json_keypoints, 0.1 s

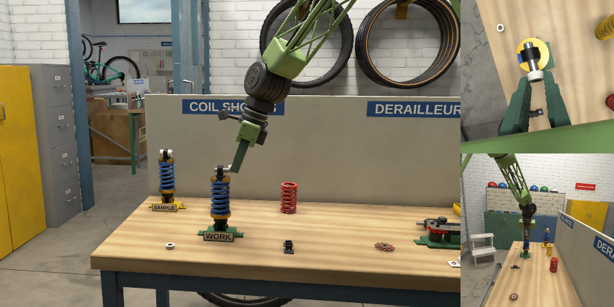R 776 144 180, 25 23 -94, 67 -74 0, 20. Base. Camera 86 773 429, 73 -65 -21, -67 -75 0
{"arm": {"points": [745.6, 117.1, 292.5, 762.3, 159.1, 179.5, 789.2, 129.3, 179.5]}, "base": [0.0, 0.0, 0.000]}

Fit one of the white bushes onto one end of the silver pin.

{"arm": {"points": [747.3, 118.4, 290.1, 767.7, 157.7, 177.5, 788.1, 135.1, 177.4]}, "base": [0.1, 0.1, 0.000]}
